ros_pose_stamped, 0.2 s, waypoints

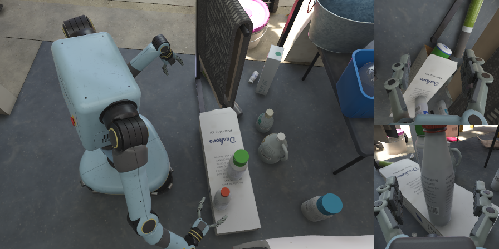R 287 -505 391, 90 42 -15, 42 -91 -2, 104. L 443 226 494, 21 0 -98, 96 17 21, 79. Camera 117 -644 1773, 17 38 -91, 88 -46 -3
right_pose: {position: {x: 0.2874, y: -0.5051, z: 0.3911}, orientation: {x: -0.741, y: -0.158, z: -0.636, w: 0.147}}
right_gripper: {position: 0.1040}
left_pose: {position: {x: 0.4428, y: 0.2262, z: 0.4936}, orientation: {x: 0.641, y: 0.760, z: 0.068, w: 0.080}}
left_gripper: {position: 0.0790}

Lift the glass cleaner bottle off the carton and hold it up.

right_pose: {position: {x: 0.2875, y: -0.5052, z: 0.3713}, orientation: {x: -0.741, y: -0.158, z: -0.636, w: 0.147}}
left_pose: {position: {x: 0.4428, y: 0.2262, z: 0.4739}, orientation: {x: 0.641, y: 0.760, z: 0.069, w: 0.080}}
